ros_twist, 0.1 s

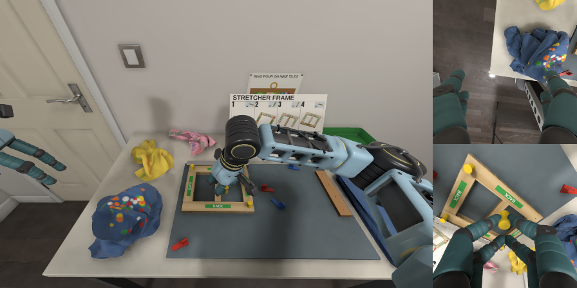R 410 -67 946, 20 12 -97, -52 85 0, 5, tips 19 -11 130, 19 10 130, -19 5 131, -19 -6 131. L 399 372 1082, 0 0 -100, 0 -100 0, 112, tips 19 66 131, 19 -66 131, -19 -66 131, -19 66 131. Base. Camera 136 -11 1357, 74 -11 -66, -14 -99 0

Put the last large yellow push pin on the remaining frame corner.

right_twist: {linear: {x: 0.034, y: 0.235, z: -0.026}, angular: {x: -0.01, y: -0.03, z: 0.36}}
right_gripper: {position: 0.000}
right_thumb: {thumb_x: 0.000, thumb_y: 0.000, thumb_z: 0.000}
right_index: {index_x: 0.000, index_y: 0.000, index_z: 0.000}
right_middle: {middle_x: 0.000, middle_y: 0.000, middle_z: 0.000}
right_ring: {ring_x: 0.000, ring_y: 0.000, ring_z: 0.000}
left_twist: {linear: {x: 0.000, y: 0.003, z: -0.001}, angular: {x: 0.00, y: 0.00, z: 0.00}}
left_gripper: {position: 0.112}
left_thumb: {thumb_x: 0.000, thumb_y: 0.000, thumb_z: 0.000}
left_index: {index_x: 0.000, index_y: 0.000, index_z: 0.000}
left_middle: {middle_x: 0.000, middle_y: 0.000, middle_z: 0.000}
left_ring: {ring_x: 0.000, ring_y: 0.000, ring_z: 0.000}
cmd_vel: {linear: {x: 0.000, y: 0.000}, angular: {z: 0.00}}
